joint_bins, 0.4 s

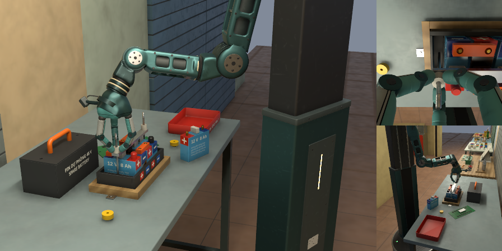R joints -57 4 95 23 -66 144, 253 345 915, 0 0 -100, 1 -100 0, 14, tips 0 -15 152, 12 7 151, -14 8 151. Torso joints 841. Base. Camera -842 1039 1450, 71 -62 -35, -66 -75 0

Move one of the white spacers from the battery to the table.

128 128 139 127 118 132 0 128 128 128 128 128 128 128 128 128 128 128 128 128
